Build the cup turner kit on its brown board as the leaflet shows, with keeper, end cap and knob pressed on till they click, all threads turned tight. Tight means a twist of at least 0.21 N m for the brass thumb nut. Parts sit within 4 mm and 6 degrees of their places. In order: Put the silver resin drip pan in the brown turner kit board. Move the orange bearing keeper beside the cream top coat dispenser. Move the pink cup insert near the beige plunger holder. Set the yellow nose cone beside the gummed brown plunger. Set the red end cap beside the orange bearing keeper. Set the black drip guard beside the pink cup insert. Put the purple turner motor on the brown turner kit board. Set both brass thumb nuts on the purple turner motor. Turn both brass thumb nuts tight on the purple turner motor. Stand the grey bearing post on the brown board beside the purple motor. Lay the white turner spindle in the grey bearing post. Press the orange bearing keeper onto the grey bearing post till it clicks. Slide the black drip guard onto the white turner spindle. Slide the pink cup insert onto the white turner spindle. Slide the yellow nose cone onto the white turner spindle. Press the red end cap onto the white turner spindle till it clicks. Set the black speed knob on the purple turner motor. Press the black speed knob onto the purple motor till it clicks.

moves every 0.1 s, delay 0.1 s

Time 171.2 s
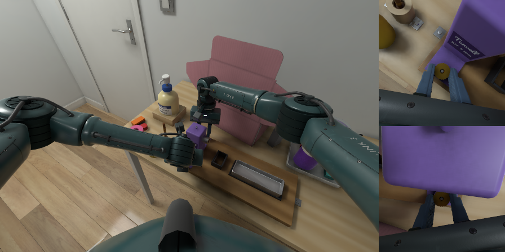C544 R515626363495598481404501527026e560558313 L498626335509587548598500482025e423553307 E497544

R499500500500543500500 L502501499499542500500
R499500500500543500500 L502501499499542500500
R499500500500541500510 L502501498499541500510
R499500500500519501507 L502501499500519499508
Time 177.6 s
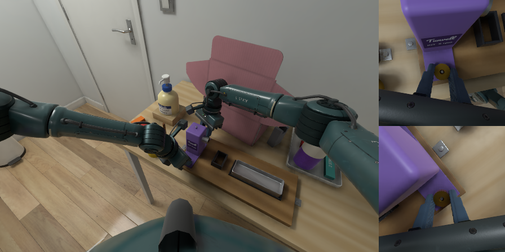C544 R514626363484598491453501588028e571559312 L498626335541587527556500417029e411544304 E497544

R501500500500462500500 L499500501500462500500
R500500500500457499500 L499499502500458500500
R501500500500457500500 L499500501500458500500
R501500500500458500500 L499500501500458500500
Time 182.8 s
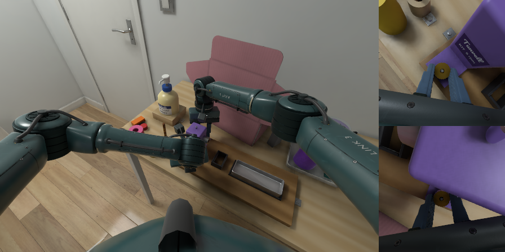C544 R514627363500598481400500504027e558557314 L498626335498587549600500505025e425559306 E497544

R499500500500543500500 L502500500500542500500
R499500500500543500500 L502500500500542500500
R499500501500543500500 L502500500500543500500
R499501501500543500500 L502501499500542500500
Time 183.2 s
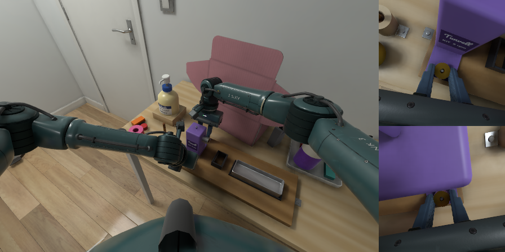C544 R514626363489598485422500562027e567558313 L498626335526587541584501446025e413552303 E497544

R499501501500541500510 L502501499499540500510e495473501
R499501500500519501507 L502501499499519499508
R501501500500486500500 L502500499500486499500e501513499
R501499500500464500500 L499500500501465500500
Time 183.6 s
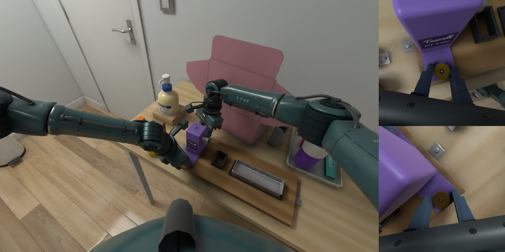C544 R514626363483598491454500589037e571559312 L498626335541587526555500416034e411545303 E497544

R500499500500458500500 L499500502501459500500
R501500500500457500500 L500499502500458500500
R501500500500458500500 L500499501500458500500
R500500500500457500500 L499500500500458500500
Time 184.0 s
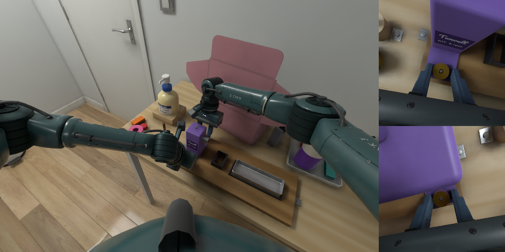C544 R514626363491598483413500549034e564558313 L498626335520587544591500459033e416555304 E497544

R500500500499457500488 L499500500500458500488
R500500500499469500500 L499500500500469500500
R501500500500486500500 L499500499500486500500
R499500500501507500500 L501500499500507500500
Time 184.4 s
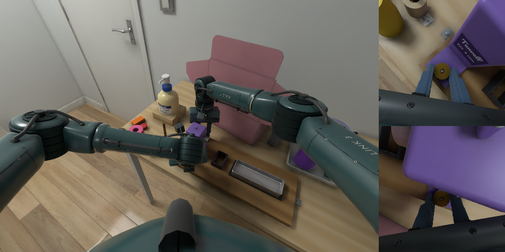C544 R514626363502598480400500494026e556557314 L498626335493587548599500514027e428561306 E497544

R499500500501528500500 L502501499500528500500
R499500500500539500500 L502501500500539500500
R499500500500543500500 L502501499500543500500
R499500500500543500500 L502501499500543499500
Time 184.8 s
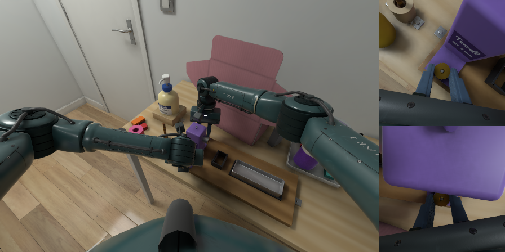C544 R515626363496598482403501525025e560558314 L498626335507587548599501484027e422558305 E497544

R499500500500543500500 L502501499499542499500
R499500500500543500500 L502501499499542500500
R499500500500543500510 L502501498500542500510e496467502
R499500500500521500508 L502500499500520500508e500482502
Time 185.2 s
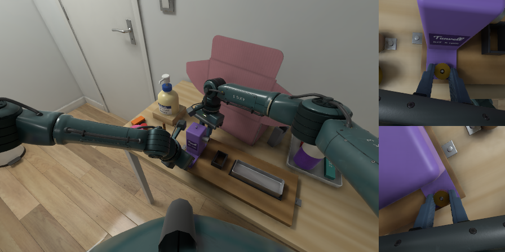C544 R515626363486598488438501578025e569559312 L498626335534588534570500429026e411550303 E497544

R499500500500486501500 L501500500500487500500
R501500500500464500500 L498500500500465500500
R500500500500458500500 L499499501501459500500
R501500500500457500500 L500500501501458500500
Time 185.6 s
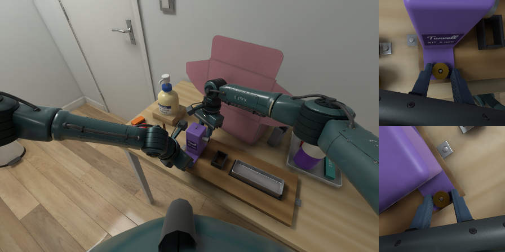C544 R514626363486598487433500574033e568559313 L498626335533588536574500433034e412549303 E497544

R501500500500457500500 L500500501500458500500
R501500500500458500500 L499500501500458500500
R500500500500458500488 L499500500500458500488
R500500500500468500500 L499500500500469500500
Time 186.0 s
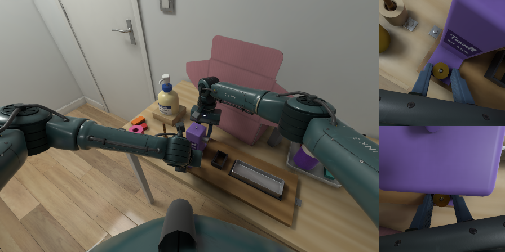C544 R514626363496598481402500520033e559558314 L498626335506587548599500489034e423558306 E497544

R500500500500485500500 L499500500500486500500
R499500500500507500500 L501500500500507500500
R499500500500528500500 L502500500500527500500
R499500500500539500500 L502500500500539499500
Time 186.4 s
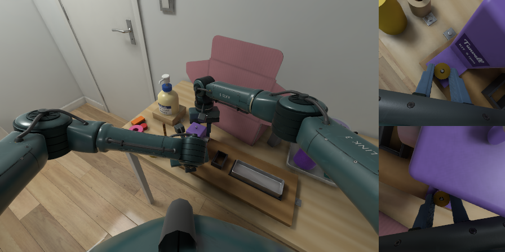C544 R514626363501598481400501496027e557557314 L498626335494587548599500512027e428560306 E497544

R499500500500543500500 L502500500500543499500
R499500500500543500500 L502500500500543500500
R499500501500543500500 L502500499500542500500
R499500501500542500500 L502500499500542499500
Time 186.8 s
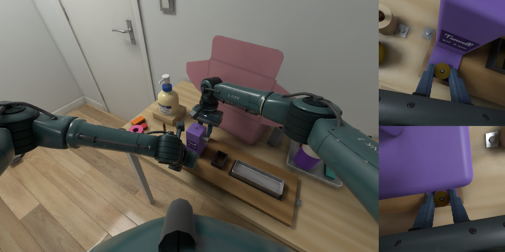C544 R515626363490598484416501555027e565558313 L498626335522588543589500454027e415554304 E497544

R499501501500541500500 L502501499500541499500
R499500501500523500510 L502500499500522499510
R499500500500490500507 L502500499500490500507e500510499
R500500500500465500500 L502500499500467500500
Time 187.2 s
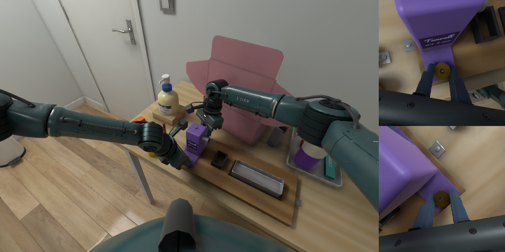C544 R514626363483598491454501589027e571559312 L498626335540587527555500417027e410546303 E497544

R501500500500457500500 L499500501500458500500
R501500500500457500500 L499500501501457500500
R501501500500458500500 L499500501501458500500
R501500500500457500500 L500500500500458500500
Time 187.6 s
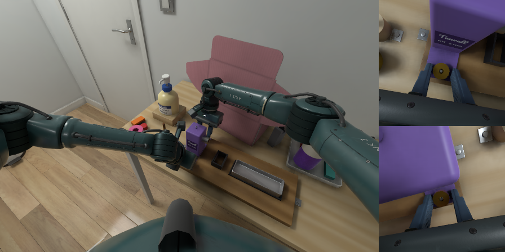C544 R514626363491598483414500550034e564558313 L498626335520587544591500458034e416555304 E497544

R500500500500457500500 L499500501500458500500
R500500500500467500488 L499500500500468500488
R500500500500483500500 L499500499500484500500
R500500500500505500500 L501500499500505500500
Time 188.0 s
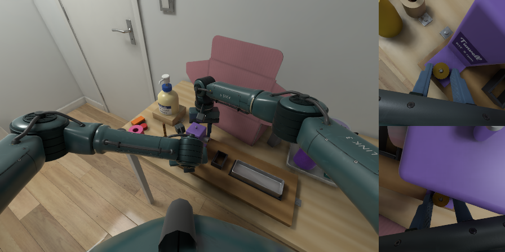C544 R514627363502598481400500494029e556557314 L498626335493587548599500514028e428562306 E497544

R499500500500526500500 L502500499500526500500
R499500500500539500500 L502500499500539500500
R499500500500543500500 L502500499500543500500
R499500500500543500500 L502500499499542500500
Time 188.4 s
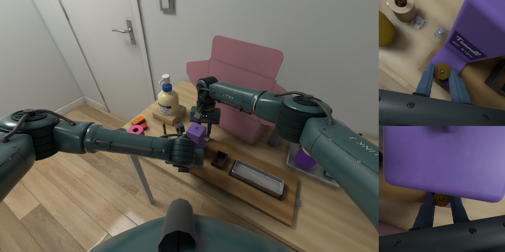C544 R515627363496598481403501524026e560558314 L498626335507587548599501485027e422559305 E497544

R499500500500543500500 L502500499499542499500
R499500500500543500500 L502500499500542499500
R499500500500543500500 L502501498500542500500e493470501
R499500500500533500500 L502500499500533500500e504467505
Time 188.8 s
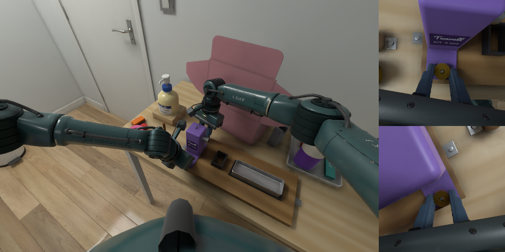C544 R515627363486598487436501577026e569559312 L498626335534587535571500430027e411551302 E497544

R499500500500516501500 L501500499500516500500
hold
R499500500500501500500
hold
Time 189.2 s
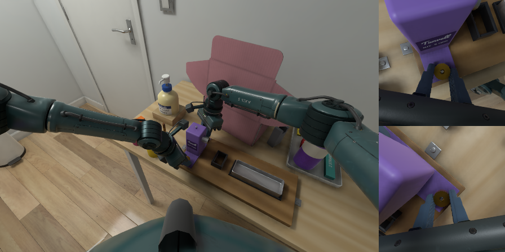C544 R514627363482598492462501593026e573559311 L498626335543587523548500412027e412542304 E497544

hold
R499500500500481500510 L501501498500483500510e498517498
R499500500500464500508 L501500499500466500507
R501500500500458500500 L499500501500458500500
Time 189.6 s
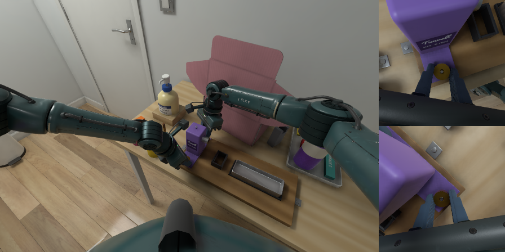C544 R514627363483598491453500588026e571559312 L498626335540588527555500417033e411545303 E497544

R502500500500457500500 L500499502500457500500
R501500500500457500500 L500500501500458500500
R500500500500457500500 L499500501501458500500
R500500500500457500500 L499500501501458500500
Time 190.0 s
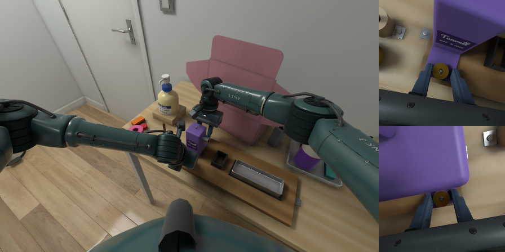C544 R514626363493598482407500536034e561558313 L498626335514588546596500472034e421557305 E497544

R501500500500460500488 L499500500500461500488
R501500500500475500500 L499500499500475500500
R500500500500493500500 L500500499500493500500
R499500501500516500500 L502500500500516500500
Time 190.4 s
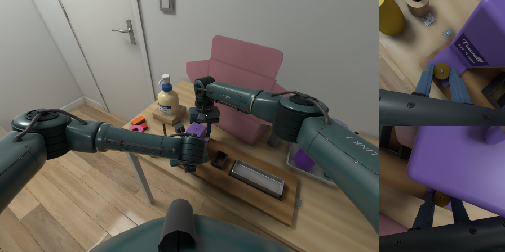C544 R514627363502598481400500492027e557557314 L497626335492587548599500516027e429561306 E497544

R499500501500534500500 L502500500500534500500
R499500501500542500500 L502501500500542499500
R499500501500544500500 L502501500500543499500
R499500501500544500500 L502500499499543500500
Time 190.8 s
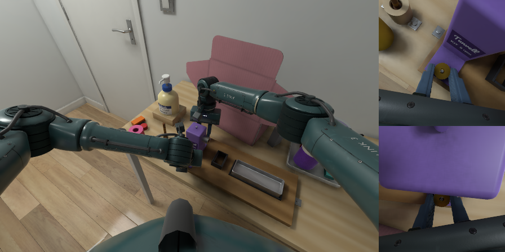C544 R515627363495598481405501530027e561558314 L498626335510587548598500478026e420557305 E497544

R499500501501544500500 L502500499499543500500
R499500501501544500500 L502500498500542500500
R499500501500538500510 L502500498500536500510e496474501
R499500501500508501507 L502500499500508500509
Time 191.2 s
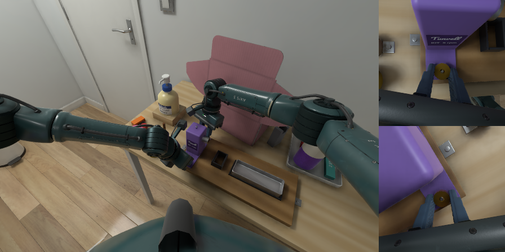C544 R514626363485598489442501582027e570559312 L498626335536588532566500424025e411548303 E497544

R500500500500476501500 L500500501501476500500e501516499
R500500499500460500500 L498501500500461500500
R500500499500457500500 L498500501500457500500
R501500500500457500500 L500499502501458500500
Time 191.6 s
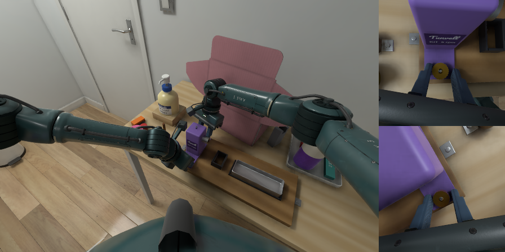C544 R514627363487598486428500569034e567559313 L498627335530588537578500437034e413551303 E497544

R501500500500457500500 L500500501501458500500
R500500500500457500500 L499500501500458500500
R500500500500460500488 L499500500500461500488
R501500500500475500500 L499500499500475500500
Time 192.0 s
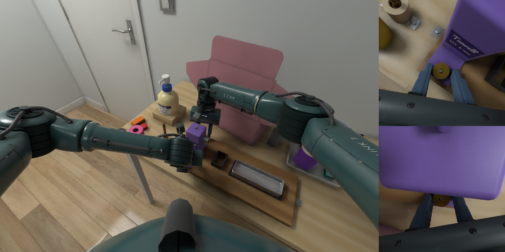C544 R514627363498598481401500513034e559558313 L498626335503587548600500495034e424559306 E497544

R500500500500493500500 L500500499500493500500
R499500500500516500500 L502500499500516500500
R499500500500534500500 L502500499500534500500
R499500500500541500500 L502500499500542500495
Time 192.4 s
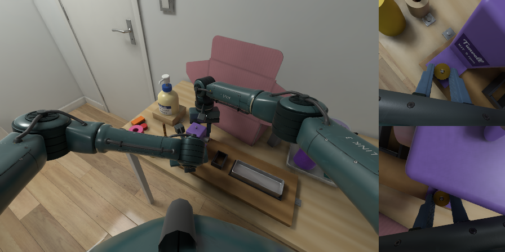C544 R514627363500598481400500501026e557558314 L498626335496587549600500508027e427561306 E497544

R499500500500543500500 L502500499499543499500
R499500500500543500500 L502500499499542499500
R499500500500543500500 L502500499500542500500
R499500500500542500500 L502501498500541500500
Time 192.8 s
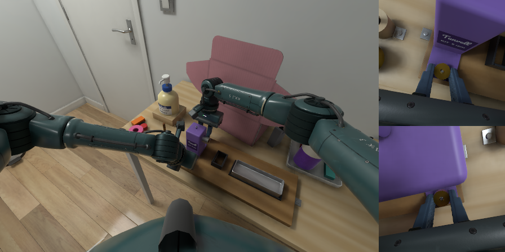C544 R515627363489598485420500560026e565559313 L498626335525588541586500448027e414553303 E497544

R499500500500538500510 L502501498500537499510e496475501
R499500500500510500508 L502501499500509499507e499496500
R500500500500478500500 L501500500500478500500
R501500500500460500500 L498500501500461500500
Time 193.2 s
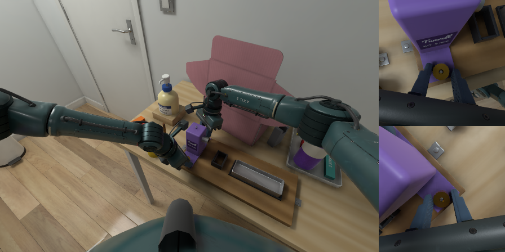C544 R514627363484598490448500585034e569559312 L499627335539587529561500421034e411549303 E497544

R501500500500457500500 L499499501500458500500
R501500500499457500500 L499499501500458500500
R500500500499457500500 L499500501501458500500
R500500500500458500500 L499501501501458501500
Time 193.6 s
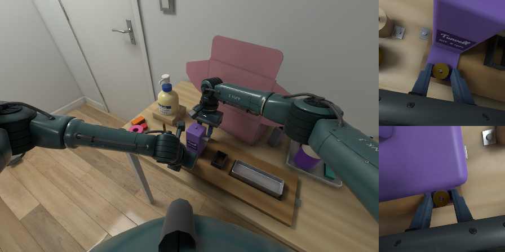C544 R514627363492598483410500545034e562558313 L498626335518588545593499463034e417555304 E497544

R501500500500459500488 L499500500500460500488
R501500500500473500500 L500499499500474500500
R500500500500491500500 L500500499500491500500
R499500500500514500500 L502500499500514500500
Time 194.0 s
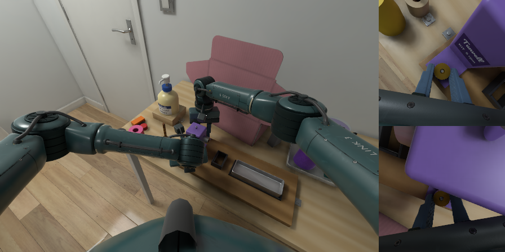C544 R514627363502598481400501492027e556558314 L498626335492587548599500516027e429562306 E497544

R499500500500533500500 L502500499500533500500
R499500500501541500500 L502500499499541500500
R499500500501543500500 L502500499499543500500
R499500500500543500500 L502500499500543500500
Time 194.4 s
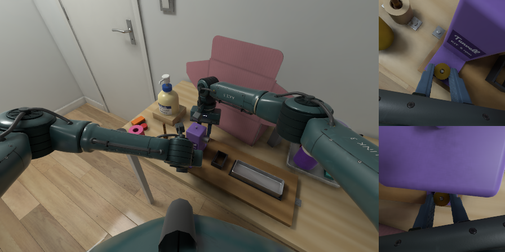C544 R515627363495598482405500530026e561558313 L498626335510587548598501479027e421558305 E497544

R499501500500543500500 L502500499500542499500
R499501500500543500500 L502500499500542499500
R499501501500540500507e517498498 L502501498500539500510e497469501
R500500501500512500500 L502500498500511500507e502489502
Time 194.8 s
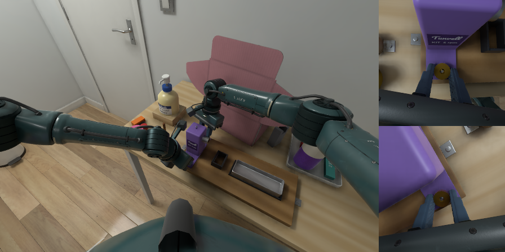C544 R514627363485598488440500580028e570559312 L498626335536587533567500426027e411549303 E497544

R500500501500479500500 L500500501500479500500
R500500500500461500500 L498500501500462500500
R500500499500457500500 L499500501500457500500
R501500499499458500500 L500499501500457500500
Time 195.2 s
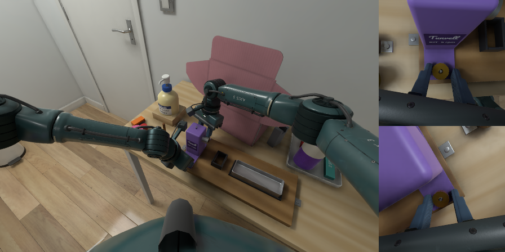C544 R514627363487598486429500570034e567558313 L498627335531587537577500436034e413551303 E497544

R501500500499458500500 L499500501500458500500
R500500500500457500500 L498500501501458500500
R501500500500459500488 L499500501501460500488
R501500500500473500500 L500500500500474500500
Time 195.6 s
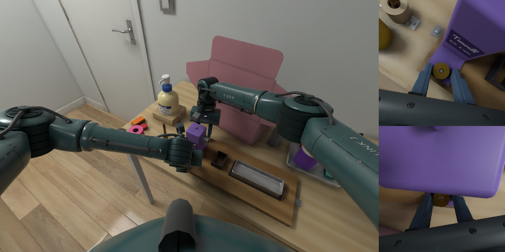C544 R514627363497598481401500515034e558558314 L498627335503587549600500493034e424559305 E497544

R500500500500491500500 L500500499500492500500
R499500500500514500500 L501500500500514500500
R500500500501533500500 L502500500500532500500
R500500500501541500500 L502500500500541500495
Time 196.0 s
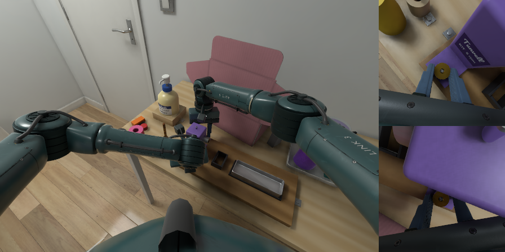C544 R514627363501598481400501500033e556557314 L498627335495587549600500509027e427561306 E497544

R499500500500543500500 L502500499500543500500
R499500501500543500500 L502500499499544500500
R499500501500543500500 L502499499499543500500
R499501500500543500500 L502499499500542500500
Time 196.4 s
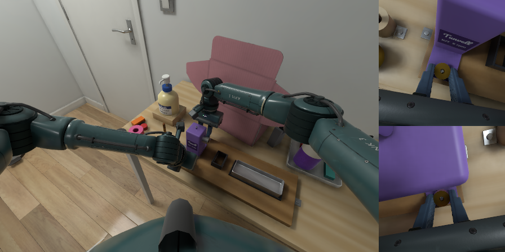C544 R515627363489598484419500558026e565558313 L498627335524587542586500450026e414554304 E497544

R499501500500542500500 L502500498500541500500e499467503
R499500500500528500500 L501499499501526499500e504471504
L501499499501511499500
R500500501 L501499499
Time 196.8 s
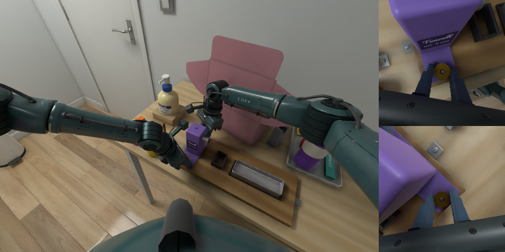C544 R514627363482598492460500592027e573559312 L498627335542587524549500413028e412542304 E497544

hold
R500500501500498500510 L501499499500498500510
R500500501500484500507 L501500498499485501507e495518497
R500500500500467500500 L501499499499468500500
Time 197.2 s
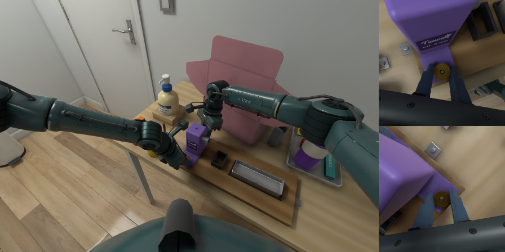C544 R514627363482598492461500592032e573559312 L498627335543587524548500412027e412541304 E497544

R500500499500459500500 L500499499500459499500
R501500499500457500500 L500500499500457500500
R501500500500457500500 L499500501500458500500
R500500500500457500500 L499500501500458500500
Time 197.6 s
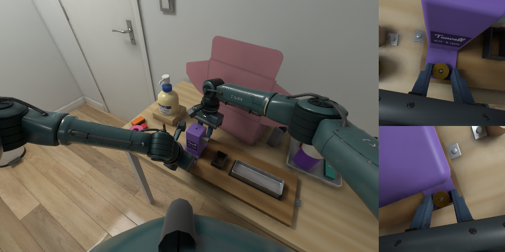C544 R514627363489598484419500559034e565558313 L498627335525587542586500449034e415553304 E497544

R500500500500457500500 L499500501500458500500
R501500500500459500466 L499500500500460500466
R501500500500473500500 L499500499500474500500
R500499500500491500500
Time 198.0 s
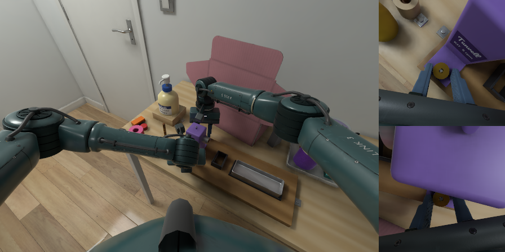C544 R514627363500598481400500499030e557558314 L498627335496588548600500508029e427560306 E497544

R499499500500513500500 L501500500500512500500
R499499500500531500500 L502500500500530500500
R499500500500539500500 L502500500500538500500
R499500500500541500500 L502500500500540500500
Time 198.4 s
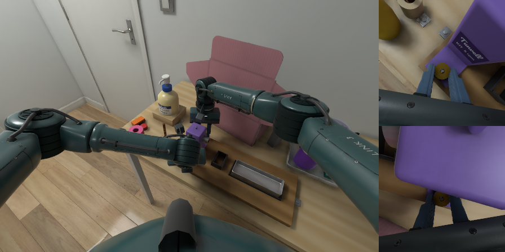C544 R515627363498598481401500511025e558558314 L498627335501587549600500497025e425559306 E497544

R499500500500542500500 L502500499500541500500
R499500501500540500500 L502500499500539500500
R499500501500527500500 L502500499500526500500
R499500500
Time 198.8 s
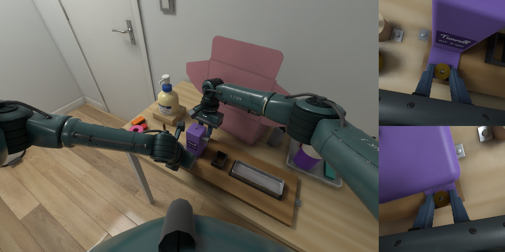C544 R514627363488598485423500564027e566559313 L498627335527587541583500445027e414553303 E497544

hold
hold
R499500500500515500500 L502500499500516500500e496489500
R499500500500530500500 L502500498500531500500e502468504
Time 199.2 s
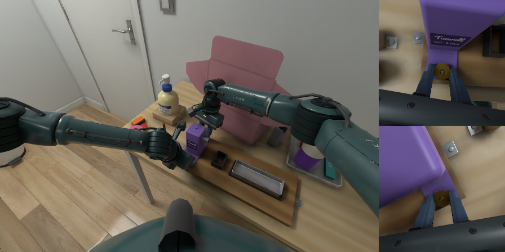C544 R514627363486598486430500571026e567559313 L498627335530587538578500438026e413551303 E497544

R499500501500532500500 L501500498499533500500e506461506
R500500502500521500500 L501500499500519500500
L501500499501509500500
R500500501
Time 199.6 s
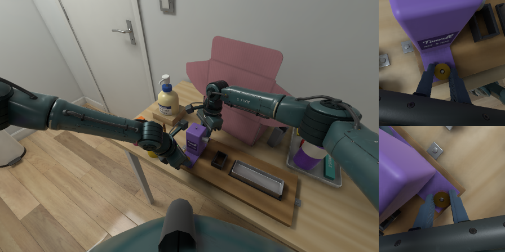C544 R514627363482598492460500592026e572559312 L498627335542587524550500413026e413540304 E497544

L501500499500502500500
hold
hold
R500500501500502500510 L501500499500502500511
hold
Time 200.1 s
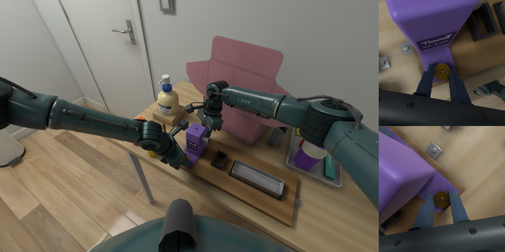C544 R514627363482598492461500592026e572559312 L498627335543587524549500413026e413540304 E497544

hold
hold
L499500500
hold
hold
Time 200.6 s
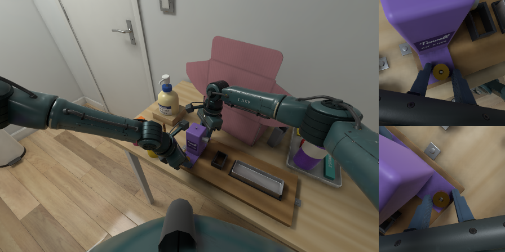C544 R514627364482598492462500593036e572559312 L499627335543587523547500412037e413540304 E497544

R502486500500500499500 L495486498500497500500
R507472500501501497500 L489473496500494500500e486480493
R519471496504507488500 L482473494500483500500
R532479490506513478514 L476482493500472500500
